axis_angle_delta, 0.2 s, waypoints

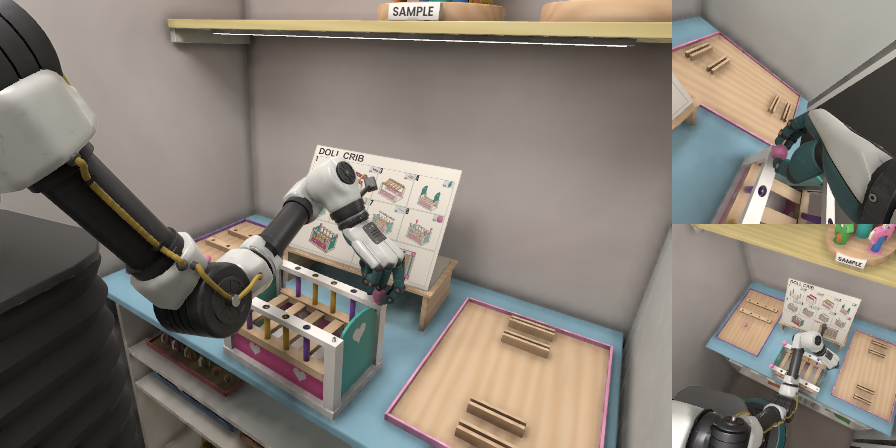R 427 -444 180, 0 0 -100, -27 -96 0, 18, tips 14 30 124, 25 62 125, 6 63 125, -10 42 56, -22 42 51. Base. Camera -224 -593 601, 86 32 -40, 36 -93 3

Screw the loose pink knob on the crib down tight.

position: 0.0 0.0 0.0; rotation: 0.03 0.01 1.00 2.0; gripper: 0.4; thumb: 0.0 -0.1 0.0; index: 0.0 -0.1 0.0; middle: 0.0 -0.1 0.0; ring: 0.0 0.0 0.0; little: 0.1 0.0 0.0
base: 0.0 0.0 0.0
